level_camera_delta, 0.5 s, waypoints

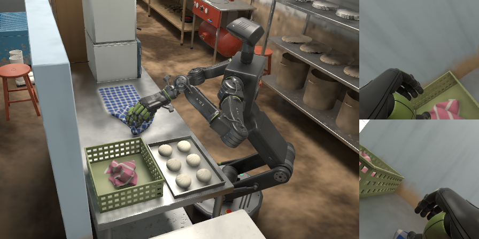R -175 937 1357, -49 75 -44, -58 -66 -48, 36, tips 15 21 125, 21 72 126, 4 73 125, -13 73 122, -27 75 109. L -109 742 1116, -31 94 -13, 86 33 38, 36, tips 15 -22 124, 21 -73 125, 4 -73 125, -12 -73 122, -28 -75 109. Camera 1804, 4 55 84, 100 -7 0

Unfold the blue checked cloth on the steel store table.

R506475501500500500501t500500500i500500500m500500500r500500500l500500500 L499500507500500500501t500501500i500500500m500500500r500500500l500501500
